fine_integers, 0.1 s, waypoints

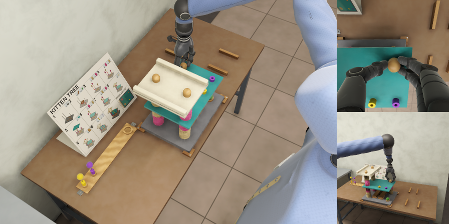R 819 -436 217, 0 0 -100, 9 -100 0, 22, tips 0 -23 175, 15 21 177, -15 23 178. Base. Camera 112 474 1501, 37 -42 -83, -76 -65 -1
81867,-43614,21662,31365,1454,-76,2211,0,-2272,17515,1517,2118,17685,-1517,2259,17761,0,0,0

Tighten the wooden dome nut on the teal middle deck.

82126,-43781,21755,30314,-8132,13,711,0,-790,16946,1517,1133,17302,-1517,884,17343,5,3,0
